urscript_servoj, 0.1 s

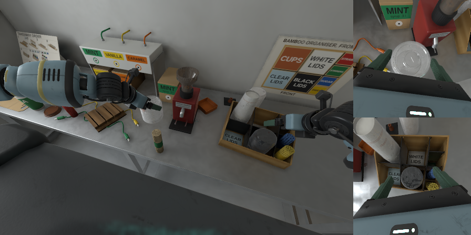R joints 63 53 -47 114 -130 79 38, 538 -275 196, 57 10 -82, 17 -98 0, 104. L joints 118 65 -119 122 -125 43 51, 504 266 197, 61 -25 -76, -38 -93 0, 101. Torso joints 493. Base. Head 17 49. Camera 121 23 594, 63 19 -75, 29 -96 0
servoj([1.0998, 0.9198, -0.8235, 1.9880, -2.2768, 1.3769, 0.6712]) # right
rq_move(14) # right
servoj([2.0648, 1.1384, -2.0745, 2.1289, -2.1851, 0.7429, 0.8962]) # left
rq_move(21) # left
set_torso([0.493])
set_base([0.000, 0.000, 0.0000])
set_head([0.2989, 0.8502])

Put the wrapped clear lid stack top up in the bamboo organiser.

servoj([1.1709, 0.9571, -0.7788, 1.9953, -2.1558, 1.4307, 0.5992]) # right
servoj([2.1490, 1.1094, -2.0344, 2.1733, -2.0738, 0.8212, 0.8789]) # left
rq_move(26) # left
set_base([0.000, 0.000, -0.0001])
set_head([0.2972, 0.8492])
